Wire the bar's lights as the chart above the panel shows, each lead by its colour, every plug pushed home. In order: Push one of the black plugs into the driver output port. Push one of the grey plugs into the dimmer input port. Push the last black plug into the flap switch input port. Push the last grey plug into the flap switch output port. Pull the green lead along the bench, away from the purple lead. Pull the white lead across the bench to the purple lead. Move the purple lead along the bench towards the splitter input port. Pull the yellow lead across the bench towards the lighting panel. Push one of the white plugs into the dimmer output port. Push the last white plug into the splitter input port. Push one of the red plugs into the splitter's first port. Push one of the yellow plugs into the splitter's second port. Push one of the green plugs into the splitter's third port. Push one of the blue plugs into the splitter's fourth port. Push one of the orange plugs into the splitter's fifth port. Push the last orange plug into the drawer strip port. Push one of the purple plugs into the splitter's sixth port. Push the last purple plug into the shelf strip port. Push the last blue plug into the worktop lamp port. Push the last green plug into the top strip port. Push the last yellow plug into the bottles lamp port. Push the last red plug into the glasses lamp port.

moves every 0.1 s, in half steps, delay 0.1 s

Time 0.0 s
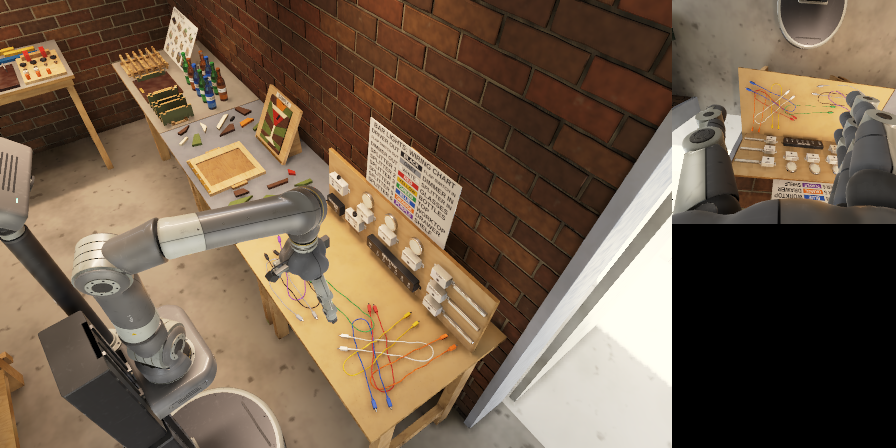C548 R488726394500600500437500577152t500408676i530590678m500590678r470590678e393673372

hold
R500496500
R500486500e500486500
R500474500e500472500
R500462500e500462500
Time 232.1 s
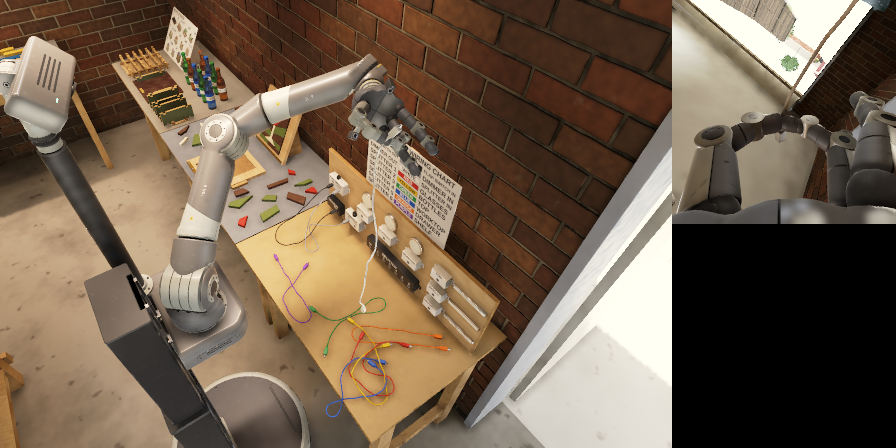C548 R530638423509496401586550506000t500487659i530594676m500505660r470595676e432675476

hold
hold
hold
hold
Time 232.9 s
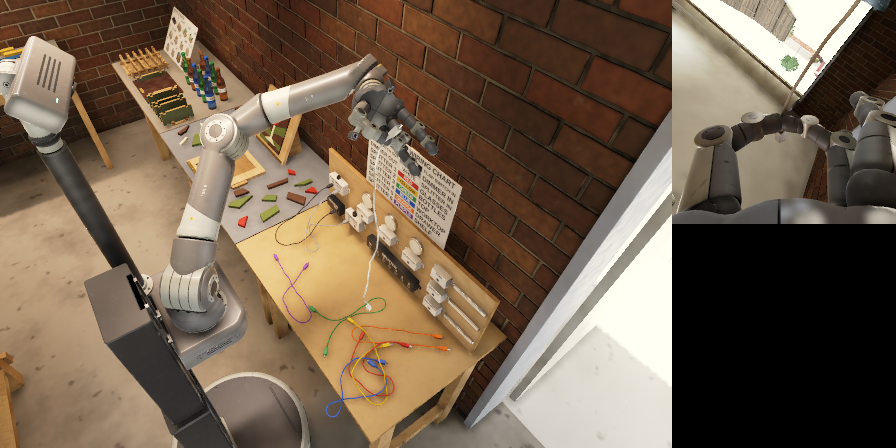C548 R530638423509496401586550506000t500487659i530594676m500505660r470595676e432675476

hold
hold
hold
hold
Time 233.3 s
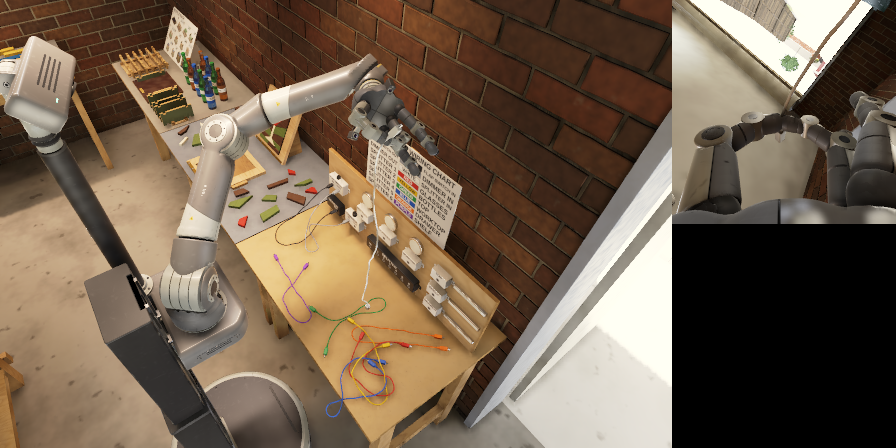C548 R530638423509496401586550506000t500487659i530594676m500505660r470595676e432675476

hold
hold
hold
hold
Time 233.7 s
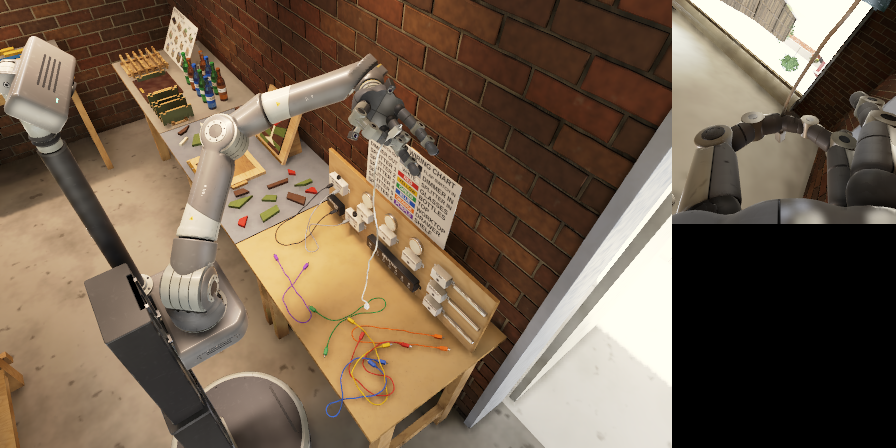C548 R530638423509496401586550506000t500487659i530594676m500505660r470595676e432675476

hold
hold
hold
hold
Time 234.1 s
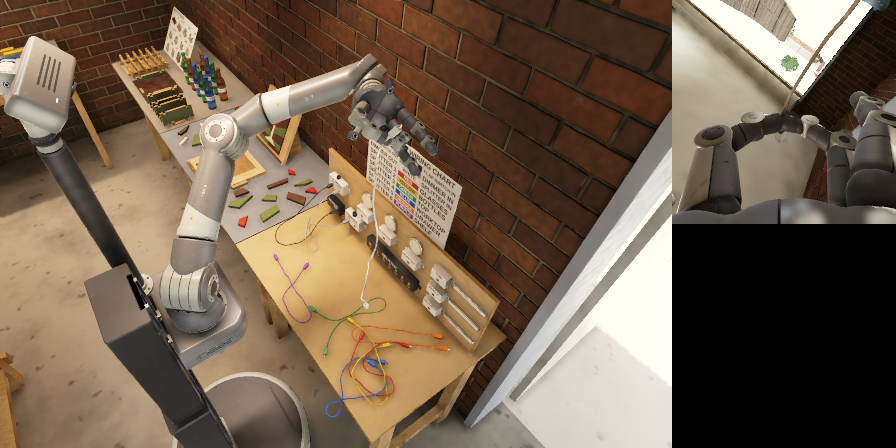C548 R530638423509496401586550506000t500487659i530594676m500505660r470595676e432675476

hold
hold
hold
hold
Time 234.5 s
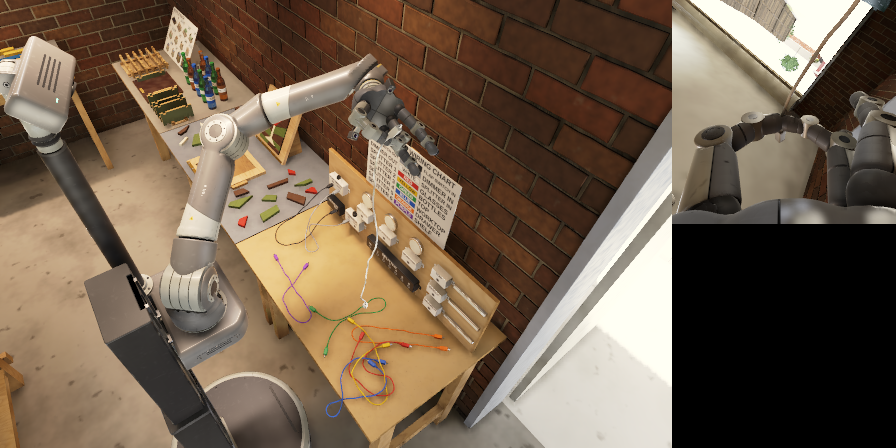C548 R530638423509496401586550506000t500487659i530594676m500505660r470595676e432675476

hold
hold
hold
hold
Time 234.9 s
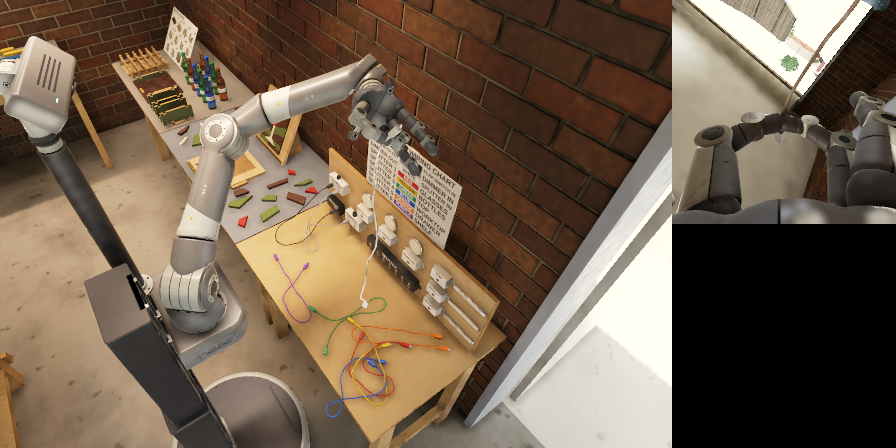C548 R530638423509496401586550506000t500487659i530594676m500505660r470595676e432675476

hold
hold
hold
R500518516504496499500
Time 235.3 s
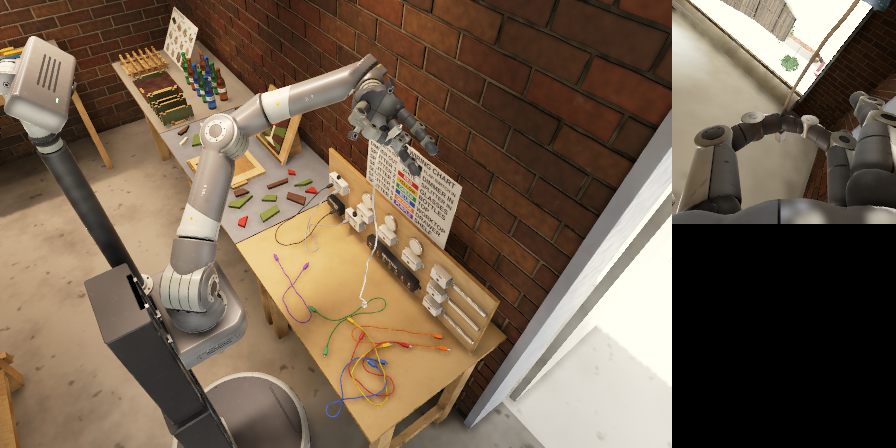C548 R530638423509496401586550506000t500487659i530594676m500505660r470595676e432675476

R499534535507490498500
R498544549507488496500
R496550555510486494500
R500554554511484497500
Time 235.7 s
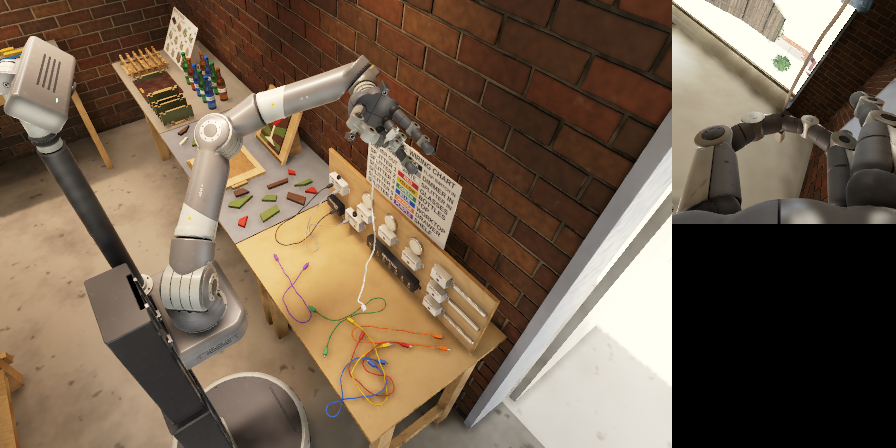C548 R530648433518502402587547517000t500487659i530594676m500505660r470595676e426676478

R501554552511484497500
R499552553511486497500
R498554555511486499500
R500552554511484499500
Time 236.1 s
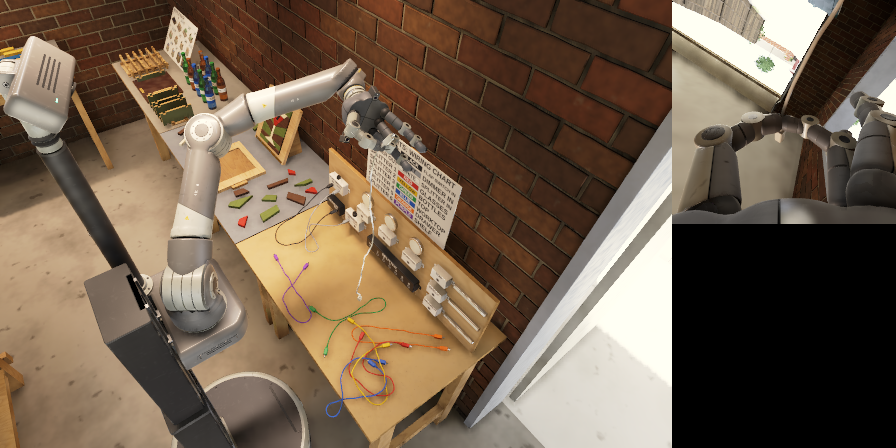C548 R530660445529509405585543530000t500487659i530594676m500505660r470595676e419677480

R500552554513484497500
R499552553513484497500
R499554553511484499500
R499554553512484501500
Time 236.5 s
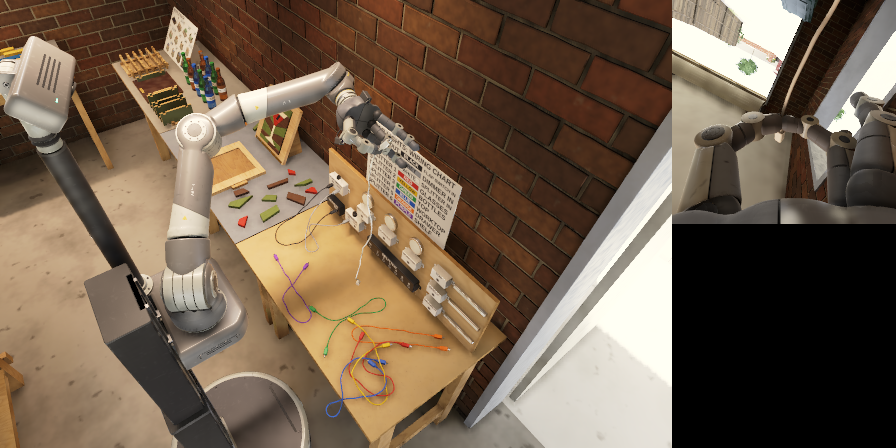C548 R530672457541516410581538544000t500487659i530594676m500505661r470595676e413678480

R499552553512484501500
R499552551512484501500
R499554551512482501500e477504500
R500556549512484501500
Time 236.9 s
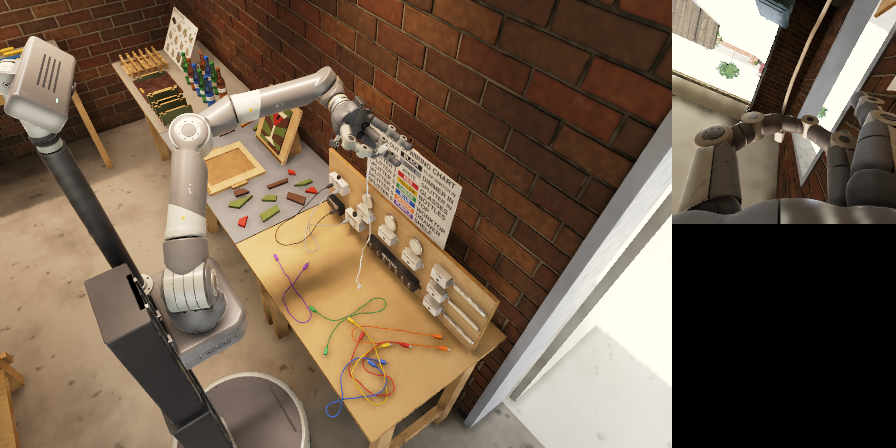C548 R530684469551523418575535557000t500487659i530594676m500505661r470595676e408678480

R499560545515488500500
R497564534517490498500
R496570524517494498500
R493572513519498497500
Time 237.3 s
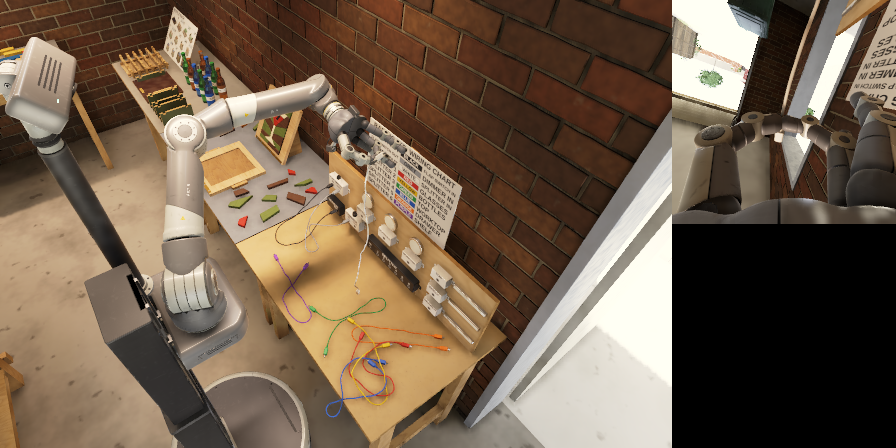C548 R530699478557532424571527565000t500487659i530594676m500505661r470595676e405679481

R492576506521500497500
R488578497521500499500
R480580489523498500500
R467582483524494504500
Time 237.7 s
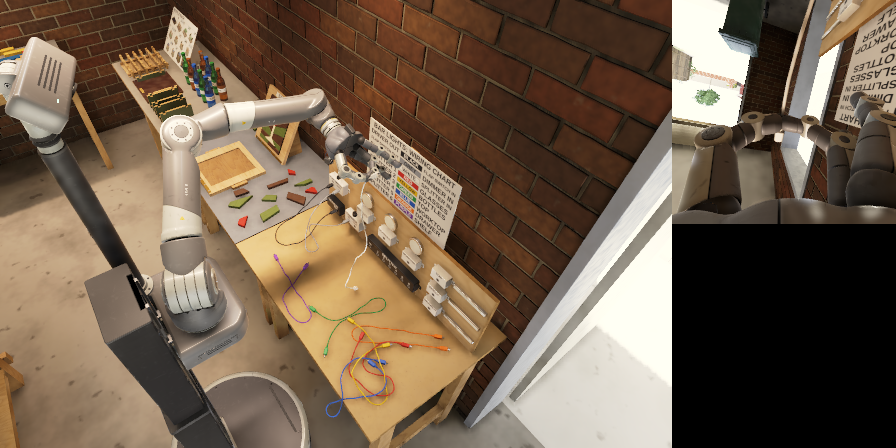C548 R527716478558542430571515568000t500487659i530594676m500505661r470595676e400678479

R455586476523490508500e446468467
R446588469522486512500
R440588468521482516500
R438588467520480518500
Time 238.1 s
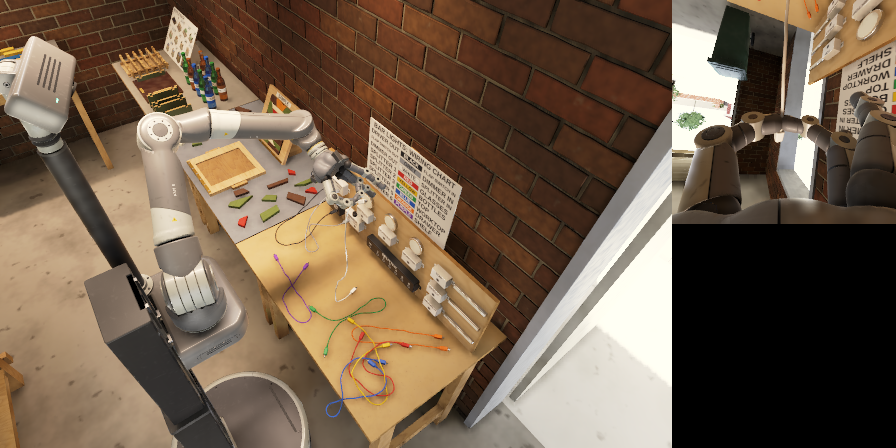C548 R516736472561557444563509577000t500487659i530594676m500505661r470595676e388669470

R440590468520480518500
R438592478518478519500
R435590487513478520500
R435590497511476520500
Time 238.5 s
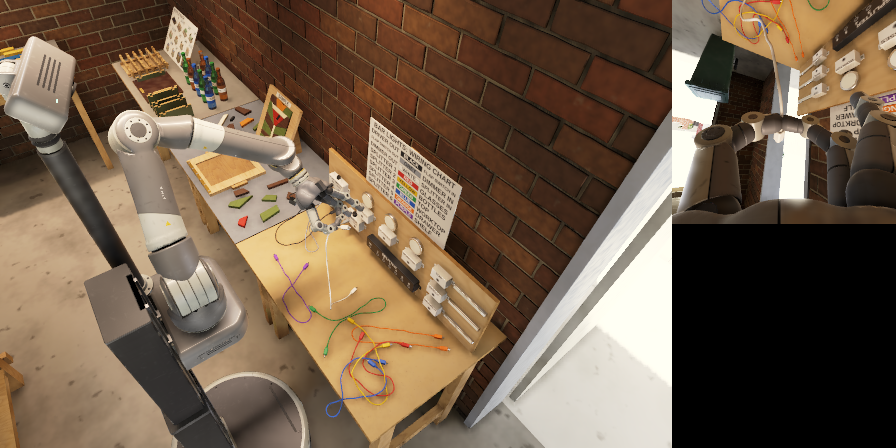C548 R502757467560571462548506587000t500487659i530594676m500505661r470595676e383659457

R436590508509474521500
R435590518507472522500
R437588527505472522500
R440586534503470519500
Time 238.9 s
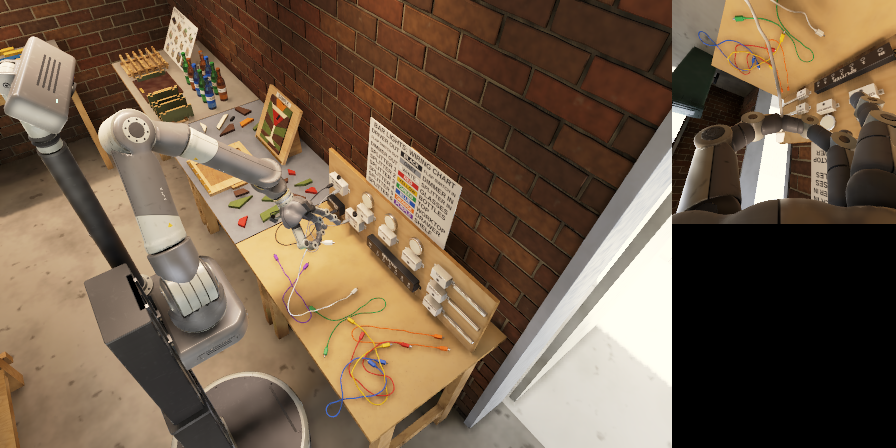C548 R488777471555581477528508596000t500487659i530594676m500505661r470595676e385655453

R444586539504468517500
R455590544508466517500
R469590548512464518500
R486584546517466515500
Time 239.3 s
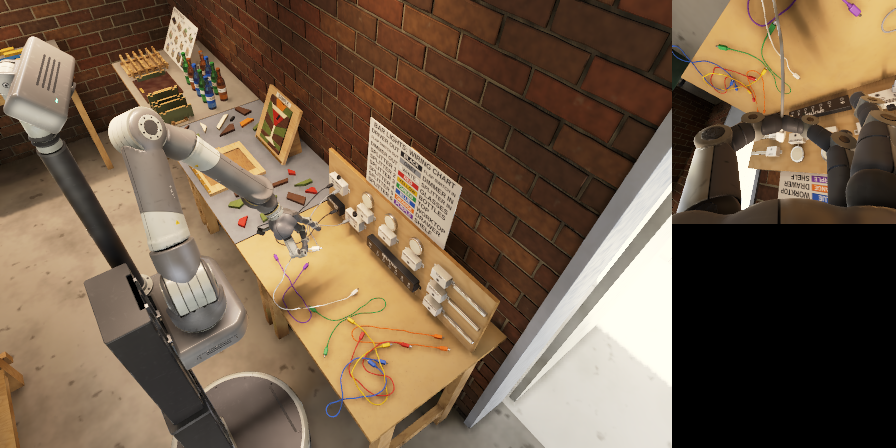C548 R477797481549587494502506600000t500487659i530594676m500505661r470595676e392657458

R499574543519468513500
R506568539520468511500
R513564538520470511500
R515562539519470513500e601528534
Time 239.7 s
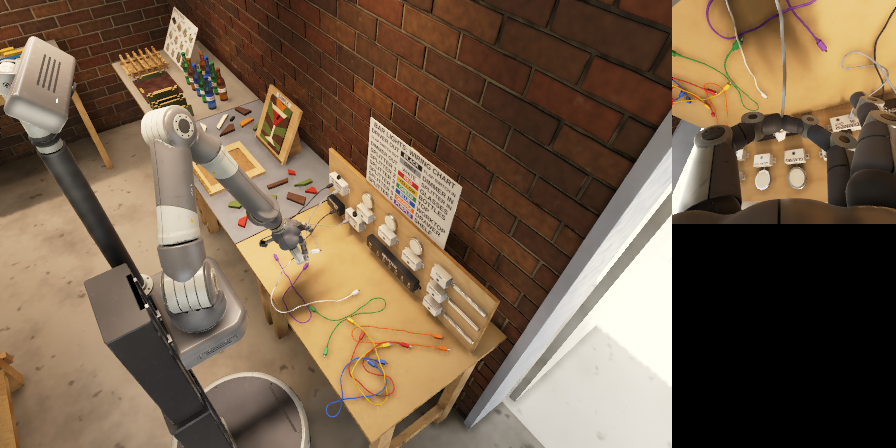C548 R477813491541590516479492597000t500487659i530594676m500505661r470595676e408662467

R520564540519470513500e597544540
R527572540521472516500e610558539
R536576536521476516500
R548574531521480516500
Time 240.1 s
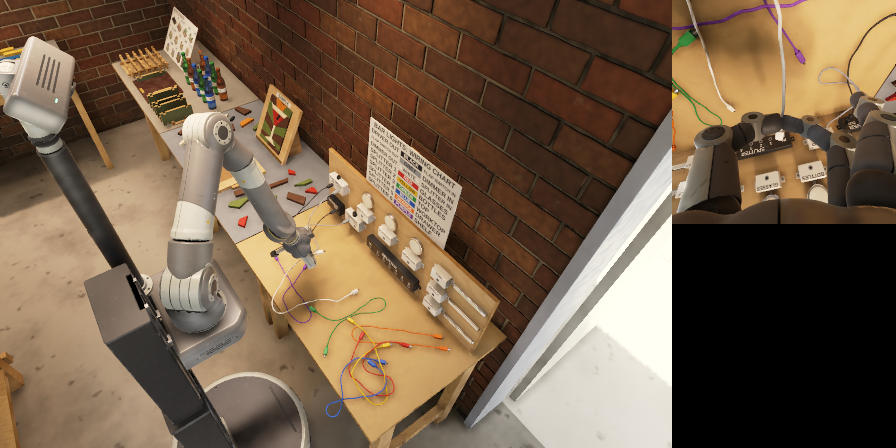C548 R482829500526590535462476589000t500487659i530594676m500505661r470595676e429674476

R554568524519484515500
R557562519515490514500
R558558517513494512500
R558558515514494510500e589568490
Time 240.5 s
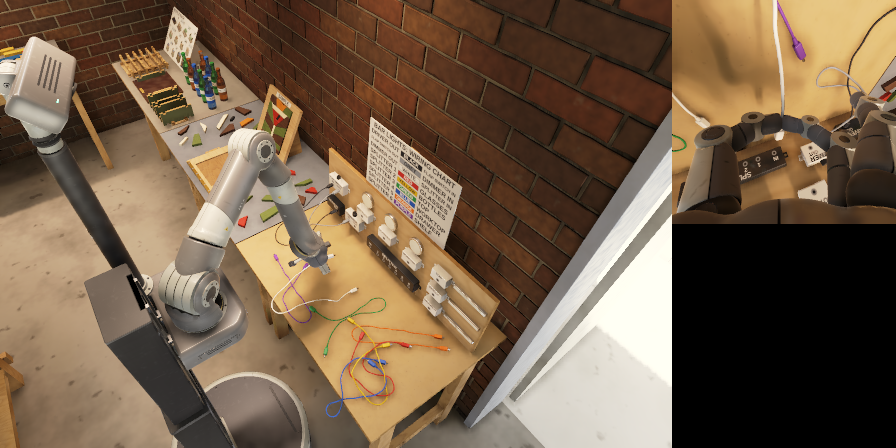C548 R493843506514587547458462582000t500487659i530594676m500505661r470595676e453688476

R559558513514494510500e584572487
R561556514513496512500e582572480
R557552513512496511500
R549546509510496509500
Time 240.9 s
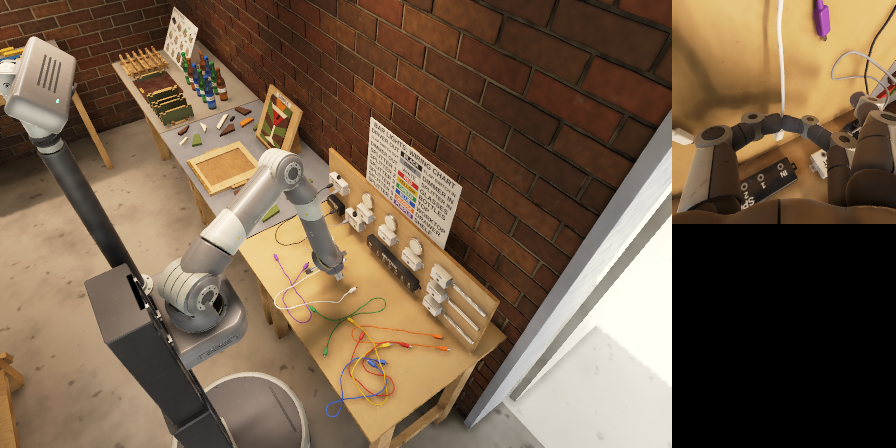C548 R505855510505583556458451576000t500487659i530594676m500505661r470595676e470703473

R535534507507498504500t500517488i500502500m500476482r500501499
R518516503504500501500t500507494i500511495m500489490r500512494
R504504499502500501500t500494497i500517491m500509497r500517491
R501500498t500486500i500521487m500519499r500522486
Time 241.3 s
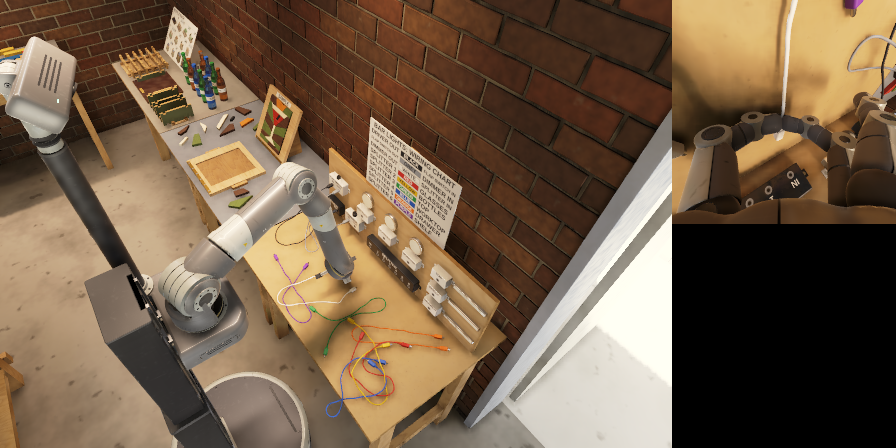C548 R509859511502581559459447574000t500486658i530604672m500507659r470605671e476710470

Rt500485501i500517488m500520501r500516489
Rt500490501i500513490m500513502r500513490
Ri500508493m500504501r500508494
hold
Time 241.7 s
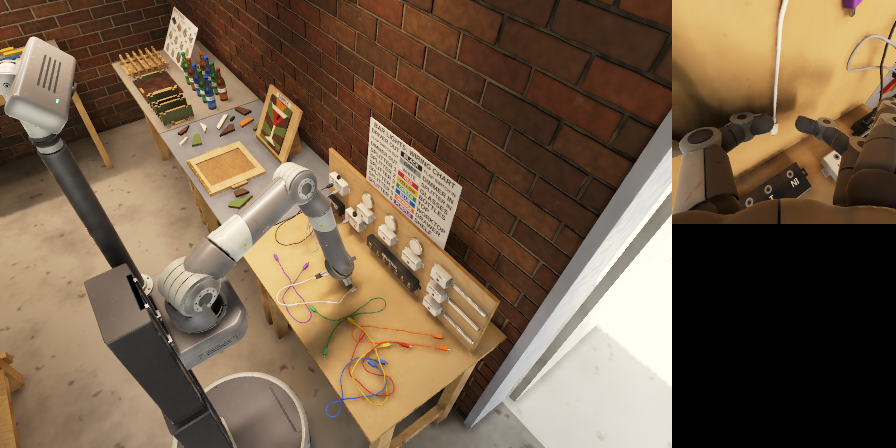C548 R509859511502581559458447574027t500475657i530624658m500525660r470623658e476709470

Rt500497501
Ri500503497
R501500498499500498500
R500490500493502494500t500496502
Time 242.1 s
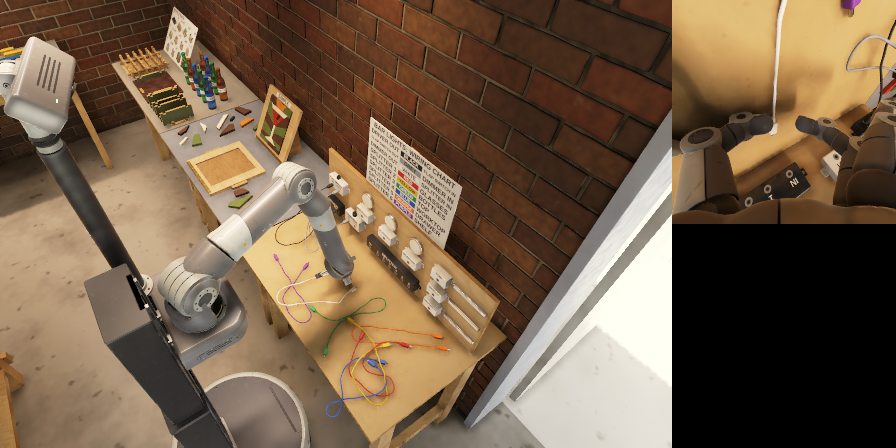C548 R509859511503581558458448574028t500474658i530622659m500525660r470625657e475709471

R499480502488502489500t500497501
R499472504485502486500t500499500
R499476504483504485500t500501500
R503484505484504483500
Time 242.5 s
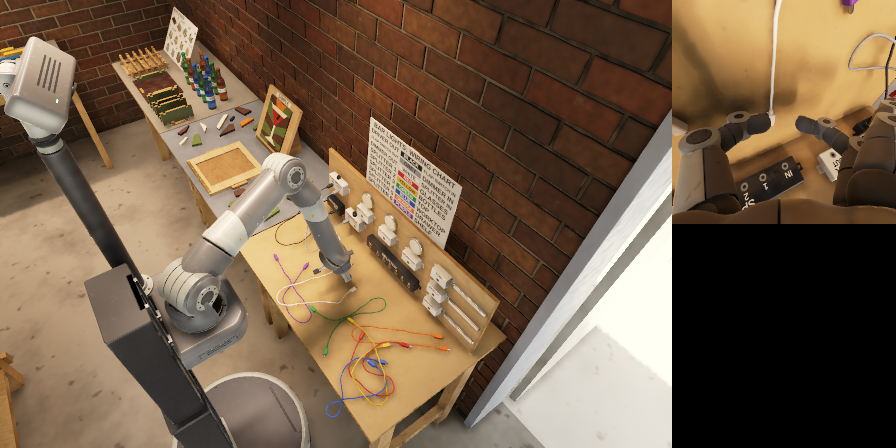C548 R509854511512586550455460580030t500472658i530622659m500525660r470625657e465702476

R504492507484502481500t500502500
R504496507484502481500
R504498507484504481500
R505496505484504481500
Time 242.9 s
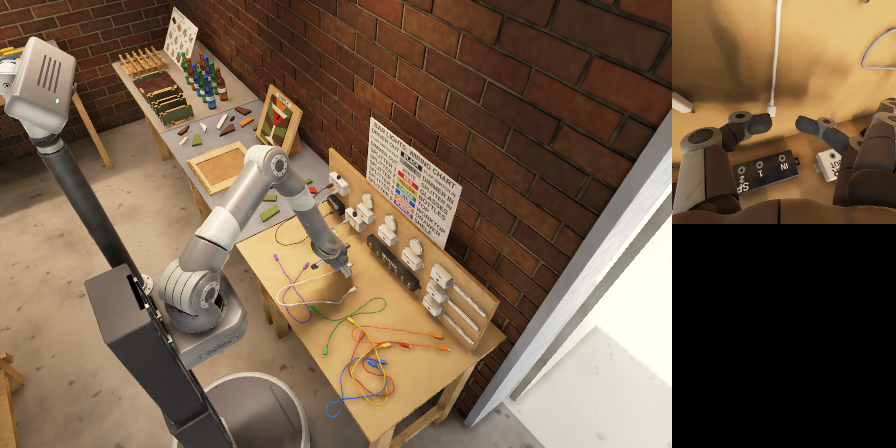C548 R510853512524589539452476585028t500473658i530622659m500525660r470625657e452702483

R505496505484502481500
R504496507486500484500
R503498505491500487500
R502500501496502493500
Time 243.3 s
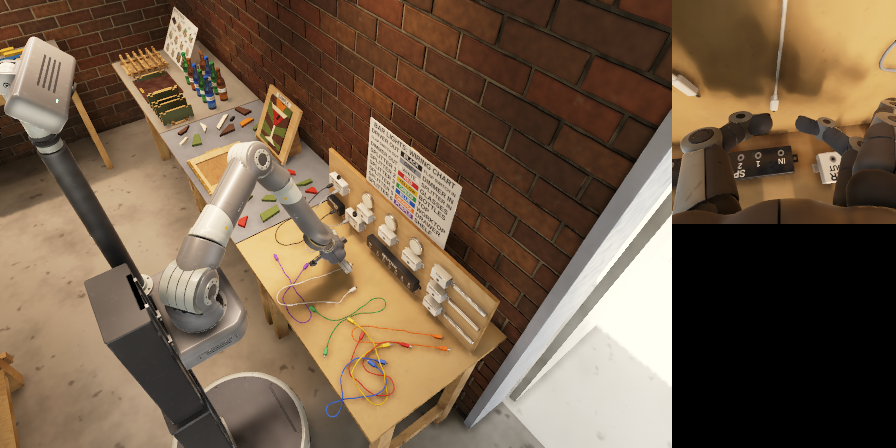C548 R512852513534589530451489586028t500473658i530622659m500525660r470625657e441704488

R500500500
hold
hold
hold
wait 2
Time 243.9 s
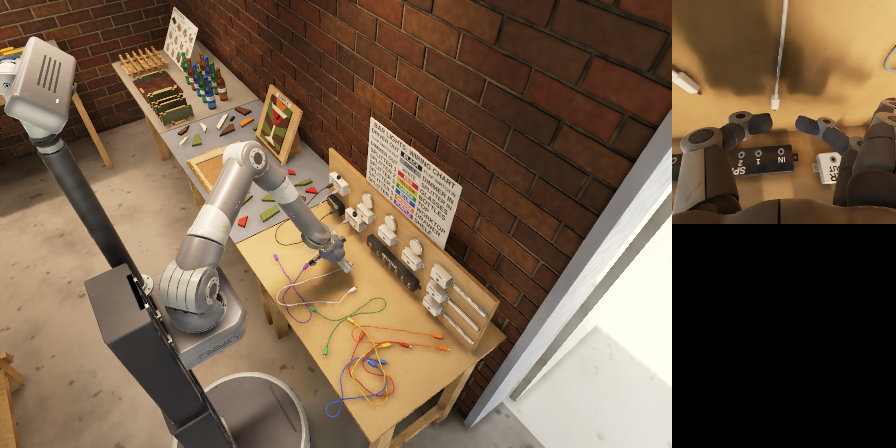C548 R512852513536589530451491587028t500473658i530622659m500525660r470625657e439704489

R499498498
hold
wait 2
R509514498500506500500t500501499i500502498m500498499
R517530496500512500500t500504498i500500499m500493497r500498502
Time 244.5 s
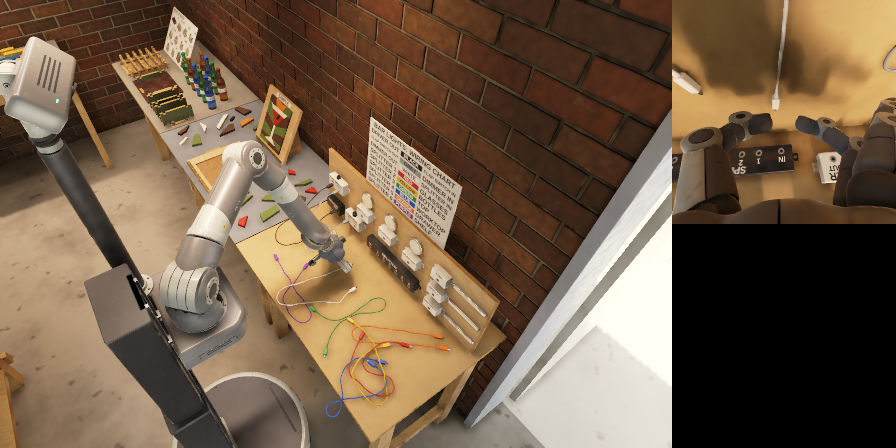C548 R512852513536589529452491587028t500473658i530622659m500525660r470625657e439705489

R517536496500512500500t500502499i500502498m500497499r500499500
R513534497500508500500t500505498i500500499m500492497r500497503
R506530500t500500501i500503497m500502502r500502498
R502524499m500503502
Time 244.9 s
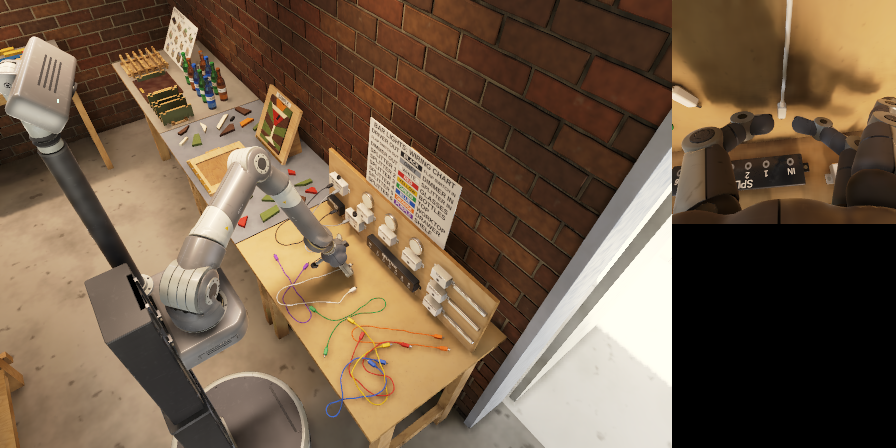C548 R515860512538589526459491591018t500477657i530618663m500518658r470621660e441713490

R500514500i500507494r500503497
R500504500
Ri500507493
Rt500505500i500503497m500496500
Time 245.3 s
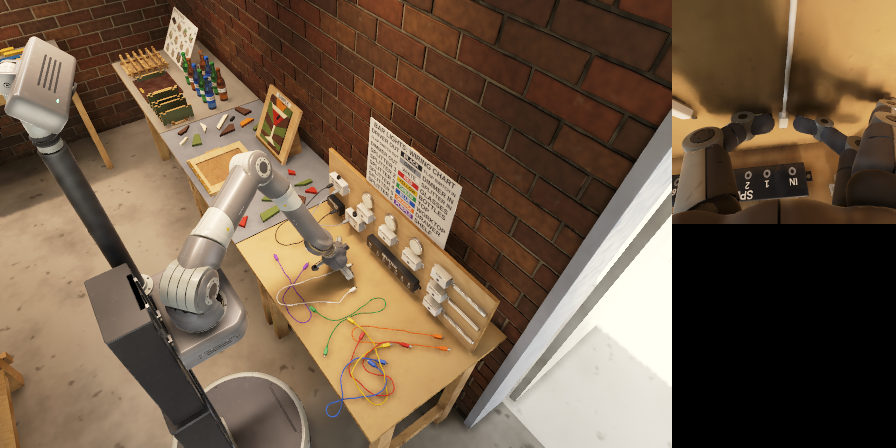C548 R515863512538589527459491591023t500476658i530622659m500522660r470624657e441714491

Rt500506500i500502498m500495500
Rm500495500
Rt500504500m500495500
Rt500503500m500495500
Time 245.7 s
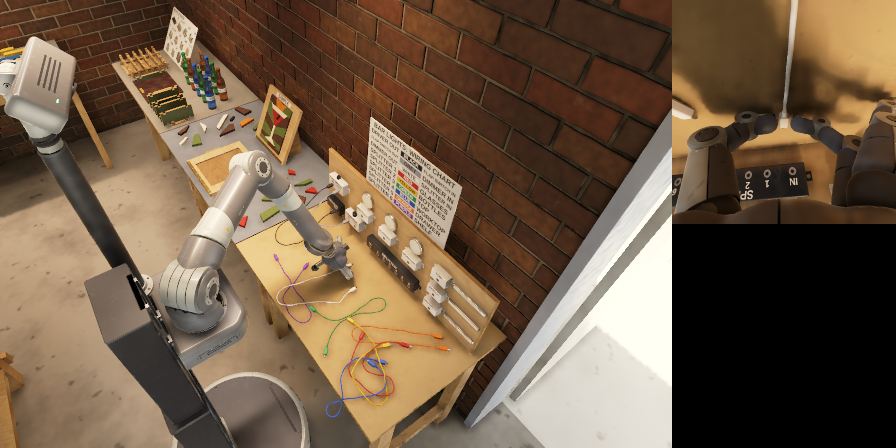C548 R515863512538589527459491591013t500481658i530621660m500517660r470625657e441715491

Rt500503500m500495500
Rt500504500m500495500
Rt500501498m500496498r500499501
Rt500502498i500501499m500495497r500496503
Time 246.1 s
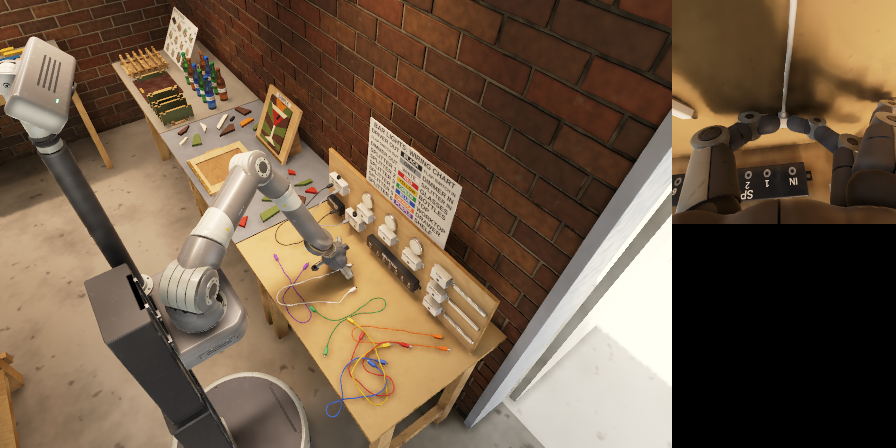C548 R515862512538589527459491591007t500483659i530621660m500513661r470624657e441714491

Rt500503498i500500499m500494497r500495505
Ri500499500r500495504
Rt500504498r500496504
Ri500502498m500494497r500496503
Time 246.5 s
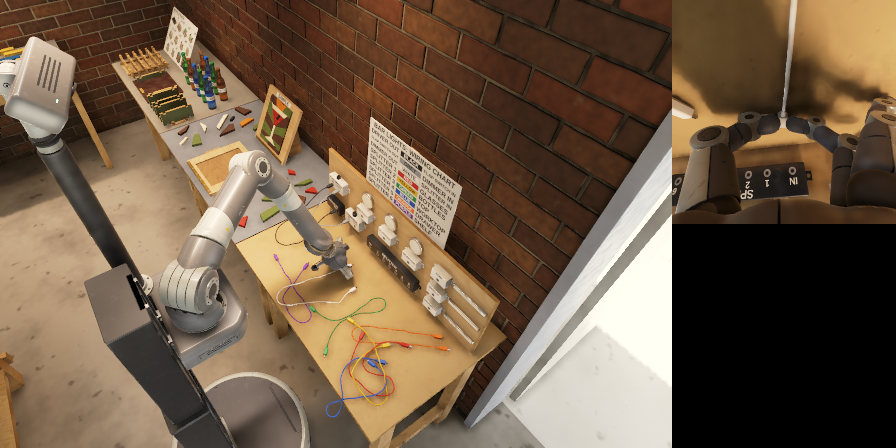C548 R515862512538589527459491591006t500483658i530616665m500512660r470619662e441714491

R500498500t500505498i500503497m500493497r500497502
R500482500t500505497m500492496
R500462500t500506497i500504497m500491496r500497502
R500444500i500503497m500490495r500496503e494452490
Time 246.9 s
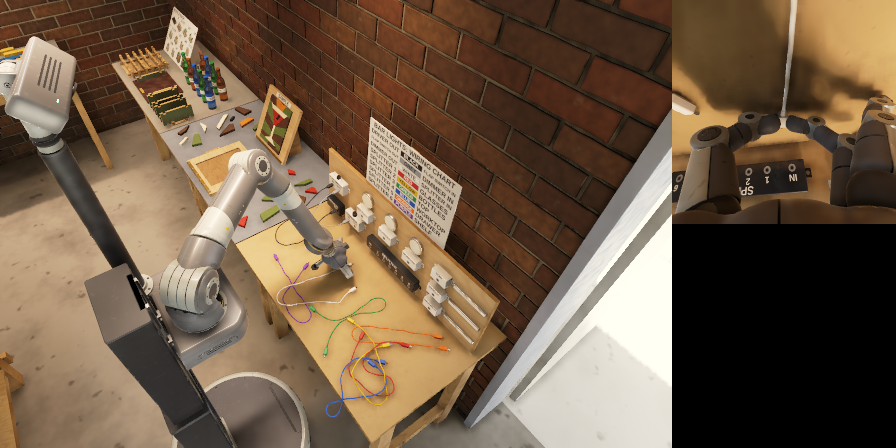C548 R515858512538589527459491591006t500483658i530614666m500512660r470615664e441710490

R499434502502500501500t500507496i500501499m500489494r500493505
R500420508503500503500i500498501r500492505
R499406510507500504500t500508495i500499500m500488493r500493504
R498390516511496505500m500487493r500495503
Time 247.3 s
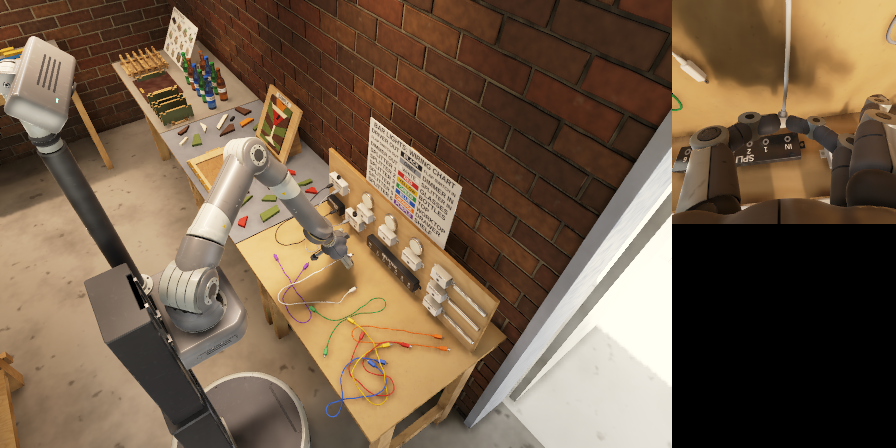C548 R515841514537588530459487590005t500483658i530609670m500512660r470607670e442694484

R493384525518494509500t500509495i500504497m500486492
R483404543528490518500i500506496
R475436556539488525500t500510494m500485491r500501500e570452429
R473478563545486526500i500506496m500484491e578500456
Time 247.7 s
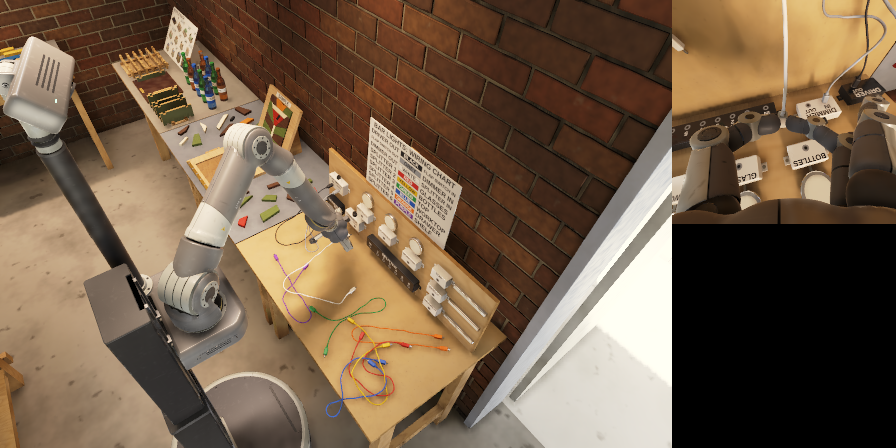C548 R511820523525583549456465582005t500483658i530611668m500512660r470605672e451676469

R473514565545484526500t500511494m500484490e589542476
R489546557536488522500i500501499m500483490r500500499e586574494
R507568545527492517500e575592505
R516576535518494511500t500512493m500482489r500499500
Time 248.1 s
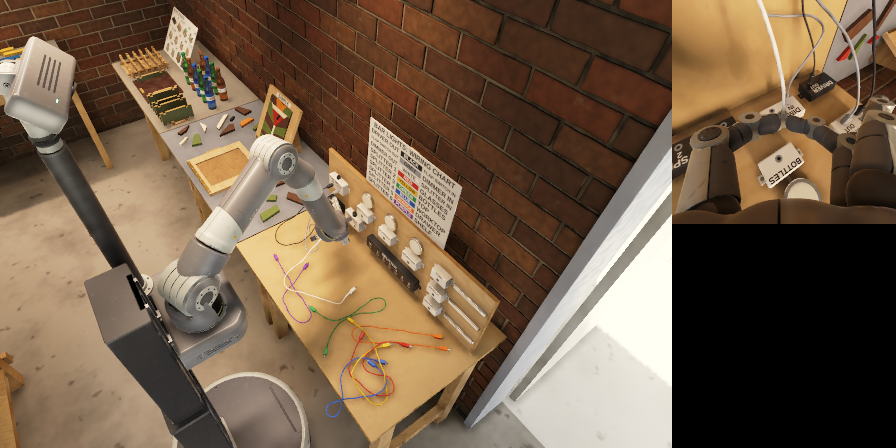C548 R508828536508571570457439566005t500484658i530611668m500512660r470605671e468689467

R518574527511496507500i500502499m500481488r500498501
R515562521507498504500t500513492m500480487r500497502
R513548514
R508528508504500501500t500514491i500500499m500479486r500497501
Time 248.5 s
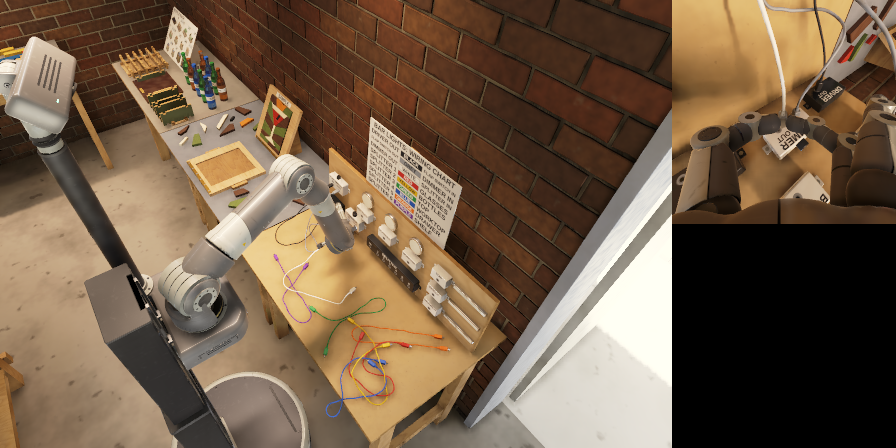C548 R511842541504567574458434562005t500484658i530612667m500512660r470603672e475704469

Ri500499501m500478486r500498501
Ri500496503r500497502
Rt500511493i500492505m500482489r500495503
Rt500508495i500496503m500487493r500493503
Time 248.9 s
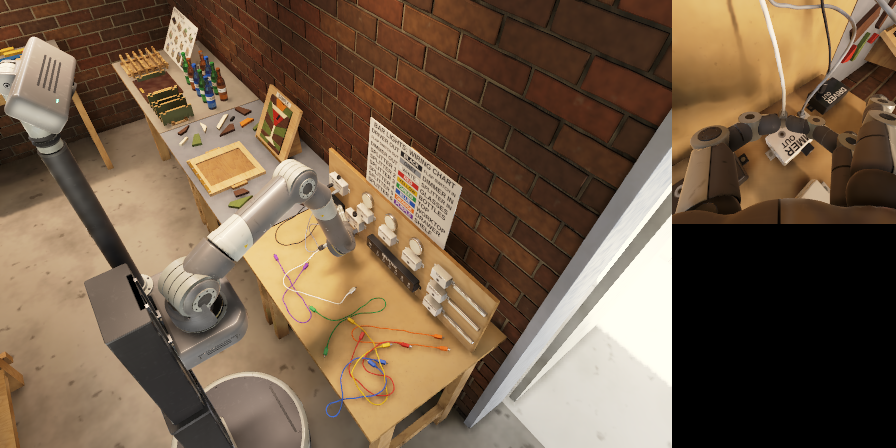C548 R512843541504566575458433561005t500484659i530608670m500512660r470599674e476706468

Rr500495502
Ri500499501
R502500501i500499500
R509498504499496502500i500501499
R516498508498492501500i500501499
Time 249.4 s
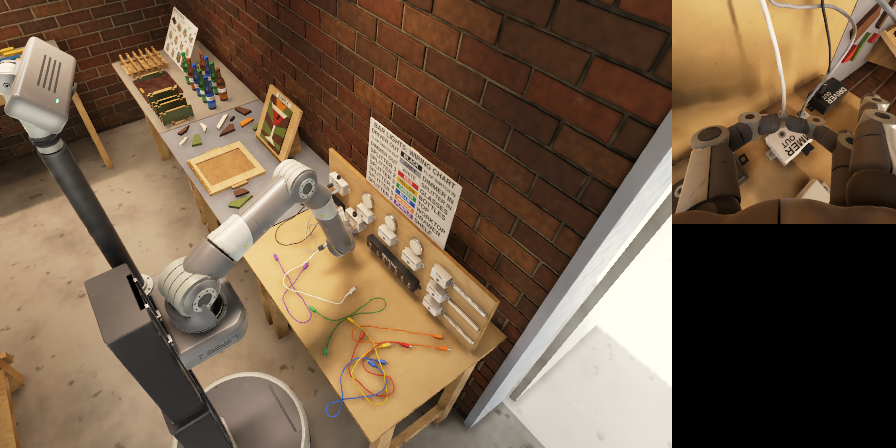C548 R512843541504566575458433561005t500484659i530605672m500512661r470594676e477706468

R520498509i500497502
R520498511500498500500
R516500510
R512500509i500499500
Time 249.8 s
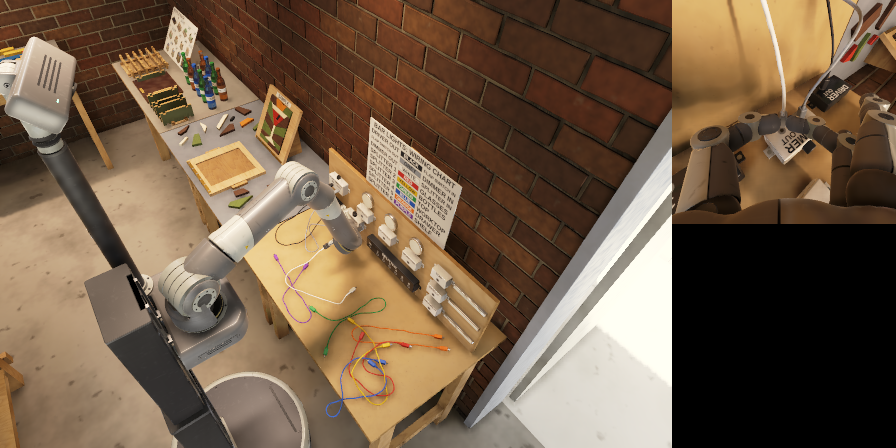C548 R516842544501567574456433560005t500484659i530603673m500512661r470594676e478708468

R510500509
R507500506
R507500506i500497501
R507500506
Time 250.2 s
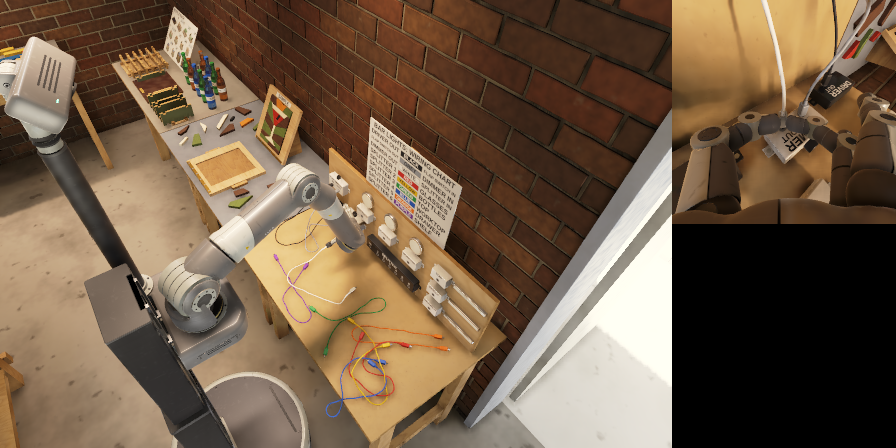C548 R518843545501567574456433560005t500484658i530602673m500512661r470594676e478710468

R507500506t500509495i500496502m500486492
R509498506t500511494i500496502m500483490
R510498509t500512493i500496502m500481488
R510498509t500514491m500479486
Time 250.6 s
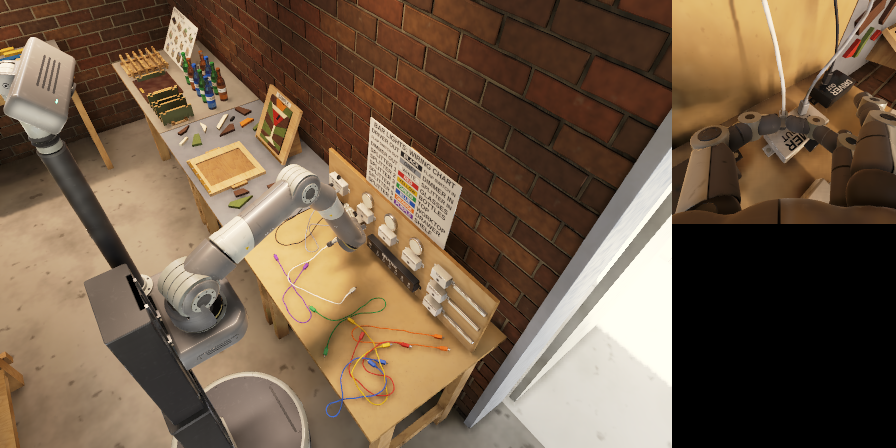C548 R519843546501567574456433560005t500484658i530597675m500512660r470594676e478710468

R510498509t500515490m500477484
R512498511t500517489i500499500m500474482
R515498512i500499500
R517498513
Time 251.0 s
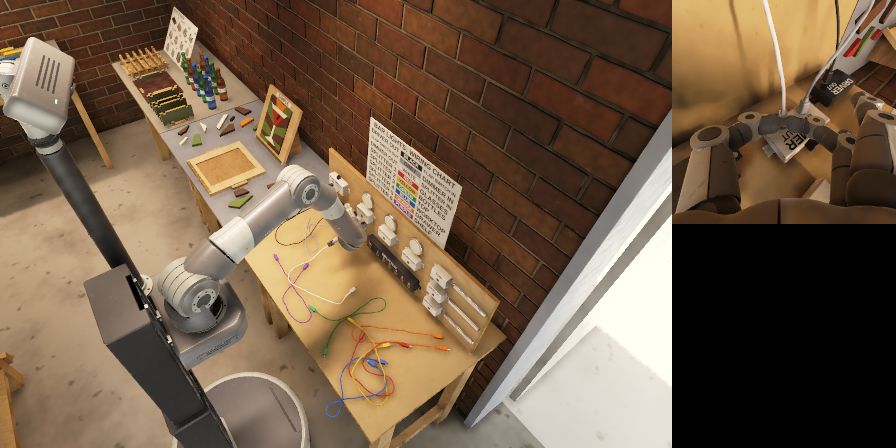C548 R519843546501567574456433560005t500484658i530595676m500512660r470594676e478711468

R515498512
R515498512
hold
hold
